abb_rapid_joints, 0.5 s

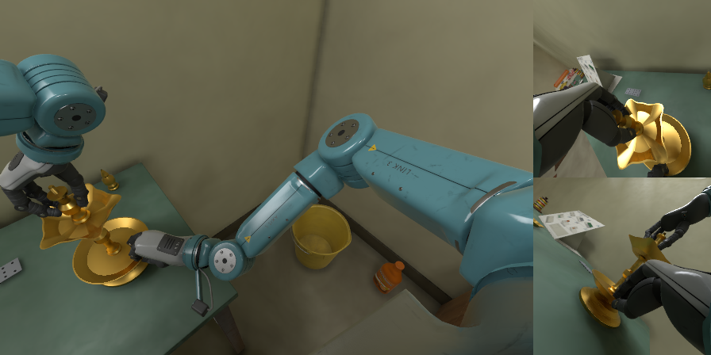R joints 76 16 -122 98 -44 -50 124, 465 93 61, 45 50 -74, 50 55 67, 0, tips 15 37 123, 21 50 125, 5 51 124. L joints 120 12 -120 89 92 -97 147, 518 148 222, 1 0 -100, -23 -97 0, 22, tips 15 -25 124, 21 -62 125, 4 -61 125. Torso joints 299. Base. Head -28 49. Camera 140 -36 572, 58 -31 -75, -46 -89 0
T_ROB_R: MoveAbsJ [76.2,16.1,-122.3,97.6,-44.4,-49.6,123.5], vmax, fine, tool0;
T_ROB_R: g_MoveTo 0.0;
T_ROB_R: Set_thumb [15.3,37.4,123.1];
T_ROB_R: Set_index [20.9,50.1,124.7];
T_ROB_R: Set_middle [5.1,50.7,123.9];
T_ROB_L: MoveAbsJ [119.6,11.8,-120.4,89.5,92.2,-97.1,146.6], vmax, fine, tool0;
T_ROB_L: g_MoveTo 21.9;
T_ROB_L: Set_thumb [15.0,-24.7,124.2];
T_ROB_L: Set_index [20.6,-62.0,125.5];
T_ROB_L: Set_middle [3.7,-61.2,124.9];
Set_torso [299.4];
Set_base [0.0,0.0,0.0];
Set_head [-27.7,48.8];

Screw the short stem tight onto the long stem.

T_ROB_R: MoveAbsJ [76.2,16.1,-122.4,97.7,-44.0,-49.5,123.3], vmax, fine, tool0;
T_ROB_R: Set_thumb [17.7,63.1,111.1];
T_ROB_R: Set_index [19.4,35.1,117.4];
T_ROB_R: Set_middle [4.6,43.5,120.8];
T_ROB_L: MoveAbsJ [125.8,29.9,-124.0,115.0,65.4,-68.0,105.0], vmax, fine, tool0;
T_ROB_L: g_MoveTo 6.6;
T_ROB_L: Set_thumb [18.0,-53.1,114.7];
T_ROB_L: Set_index [19.7,-41.6,117.5];
T_ROB_L: Set_middle [4.1,-52.9,121.1];
